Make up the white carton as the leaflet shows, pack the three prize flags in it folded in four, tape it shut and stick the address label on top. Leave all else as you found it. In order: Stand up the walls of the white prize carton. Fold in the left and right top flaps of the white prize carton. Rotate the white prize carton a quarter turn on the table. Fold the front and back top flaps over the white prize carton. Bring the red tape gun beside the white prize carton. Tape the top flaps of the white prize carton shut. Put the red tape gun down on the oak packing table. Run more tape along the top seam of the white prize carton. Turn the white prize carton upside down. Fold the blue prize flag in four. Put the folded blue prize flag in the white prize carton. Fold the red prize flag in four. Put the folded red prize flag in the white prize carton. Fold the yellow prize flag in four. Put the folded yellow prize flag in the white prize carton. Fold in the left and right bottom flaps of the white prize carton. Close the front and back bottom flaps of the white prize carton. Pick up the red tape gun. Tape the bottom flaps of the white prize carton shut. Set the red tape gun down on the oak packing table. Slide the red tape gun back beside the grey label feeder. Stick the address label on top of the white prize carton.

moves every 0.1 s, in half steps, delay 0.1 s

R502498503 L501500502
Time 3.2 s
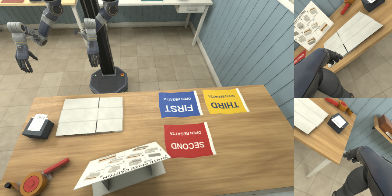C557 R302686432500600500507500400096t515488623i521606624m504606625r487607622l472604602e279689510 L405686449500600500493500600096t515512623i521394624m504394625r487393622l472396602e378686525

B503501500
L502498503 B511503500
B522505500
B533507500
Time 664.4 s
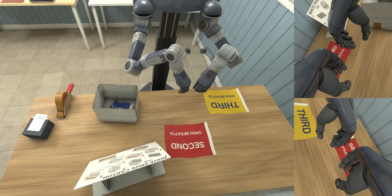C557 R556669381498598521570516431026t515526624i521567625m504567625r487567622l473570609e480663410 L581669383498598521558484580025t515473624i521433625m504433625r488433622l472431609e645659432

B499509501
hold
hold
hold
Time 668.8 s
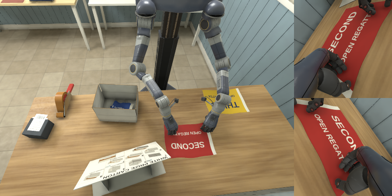C557 R546733338500600500559500419026t515526624i521567625m504567625r487567622l473570609e487678423 L605733343500600500547500588025t515473624i521433625m504433625r488433622l472431609e639677440

R498500517 L498502517
R496500544 L497502542
R495500562 L496502564
R495500566 L495502569
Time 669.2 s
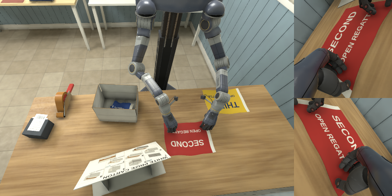C557 R546733344500600500559500419025t515527624i521567625m504567625r487567622l473570609e485681426 L604733349500600500547500588024t515472624i521433625m504433625r488433622l472431609e640679444

R495502566 L495502566
R497502565 L496502564
R496502564t501499501 L496502564t501502501i500501501
R494502565t501500500r500497500l500497500 L494504565
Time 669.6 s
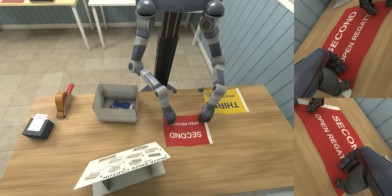C557 R545733358500600499559499419025t515527624i521567625m504567625r487567622l473570609e482689439 L604733363500600499547501588024t515472624i521433625m504433625r488433622l472431609e639686458

R495504566t501504500i500498500m500499500r500495500l500495500 L494504565i500501500
R495504566t500499500i500500501r500501500l500500501 L495504566
R497504565t500497501l500502500 L495504566t501503500
R497504565t500494501i500501500l500503500 L495504566
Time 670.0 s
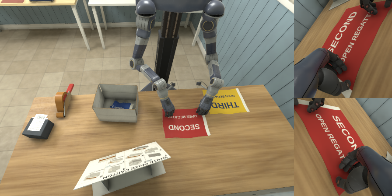C557 R544733372501600499558499419022t515530624i521567626m504566625r487566622l472568609e483695453 L603733377500600499547501588024t515472624i521434625m504433625r488433622l472431609e633693472

R495504566 L495504566
R495504566 L475504567503506500500
R495504566t501496501m500501500 L488500560502502499500t501503501
R495504566 L508502560t502503501
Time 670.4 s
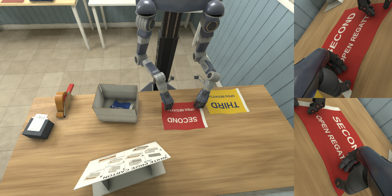C557 R544733386501600499559499419025t514527624i521567625m504566625r487568622l472569609e491699471 L599733390499600499549501587025t515474624i521434625m504433625r488433622l472431609e613699486

R498504567 L511508574503498500500t500500501
R499504568 L500504573t500498500
R497506552 L496502554t499499500
R495506524 L494502525
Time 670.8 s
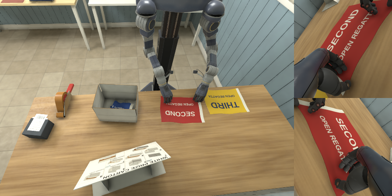C557 R544733400501600500558499419026t515526625i521567625m504567625r487568622l472569609e507697492 L602733404501600499547500588024t515472625i521433625m504433625r488433622l472431609e638689498

L495502504
R496506501 Li501500500
Rt500498500
hold
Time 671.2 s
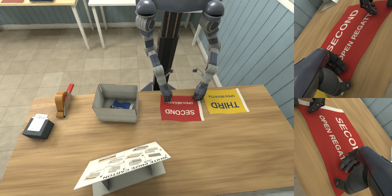C557 R543733402500600500558500419026t516526625i521567625m504567625r487568622l472569609e510695495 L601733406500600500547500588025t514473625i521434625m504433625r488433622l472431609e642685500

R498490501t499494500i500503500m500503500r500503500l500503500 L499486498t501504499i500495500m500497500r500497500l500497500e524488489
R501460502 L496456495t502505499e535484476
R506448501500494500500t499498500 L494442482500508500500t501503500e516498465
R508462501500482500500t500501500 L487458467500522500500i499500500e506508445
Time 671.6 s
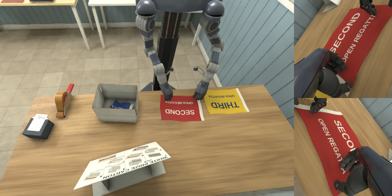C557 R544727402500600500559500419034t515521625i521570625m504570625r487570622l472572609e509696494 L601727405500600500548500588032t515477624i521430625m504430625r488430622l472428609e647683497

R514478502500472500500t500502500 L482476456500532500500i500501500r500499500
R517484502500470500500 L480482450500534500500
R517488502500470500500 L481482449500532500500
R517488502500470500500 L481482449498532501500
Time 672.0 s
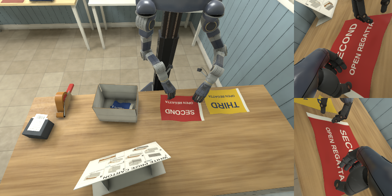C557 R547722402500600500574500433032t515523625i521570625m504570625r487571622l472572609e502699486 L597722394500600501567499574032t516477624i521430625m504430625r488429622l472428609e650683482

R518486501500470500500 L481482449498532501500
R517486502502470499500 L481484449497532500500
R518488501502470499500 L480484450497532500500
R521490501500472500500 L480484450500532500500
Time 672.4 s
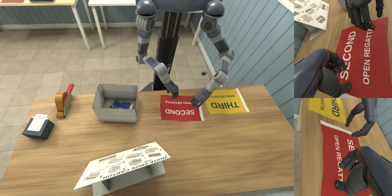C557 R551720402499600500588501452032t515523625i521570625m504570625r487571622l472572609e493699474 L593718382500600500584500555032t516477624i521430625m504430625r488429622l472428609e653678463

R528494504499472498500 L475490451500532500500
R538500504499470498500 L465500451498534501500
R546504505500470500500 L458508452498534501500
R551506504502472499500 L454514452500532500500
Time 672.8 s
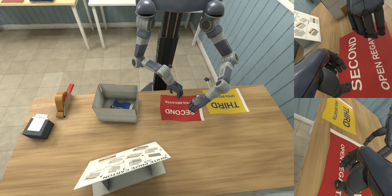C557 R559719402499600500596501473032t515523625i521570625m504570625r487571622l472572609e486698461 L587717371500600500595500531032t516477624i521430625m504430625r488429622l472428609e650671445

R552508506500472497500 L454516452499532498500
R552510506499470498500 L454516452497532500500
R542522506500476500500 L461526462498526501500e440476441
R528540504499486498500 L473544475498518501500
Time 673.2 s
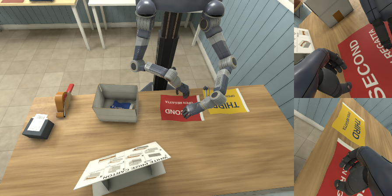C557 R570722403499600500600501495032t515523625i521570625m504570625r487571622l472572609e486693447 L576721360500600500600500507032t515477624i521430625m504430625r488429622l472428609e638666428

R515540503499492498500 L486542488
R505520504 L494520499500502500500
hold
hold
